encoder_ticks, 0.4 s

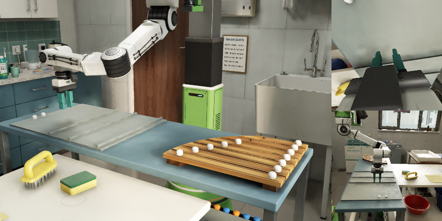R joints -9 65 90 99 -66 -94 0, 636 -314 77, -1 1 -100, -100 1 1, 33. Torso joints 501. Base. Camera 1669 876 470, -81 -52 -27, -54 84 0
1950,2789,3077,3179,1299,977,2051,33,501,0,0,2048

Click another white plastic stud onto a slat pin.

2142,2805,3009,2965,1296,1008,2082,33,503,0,0,2048
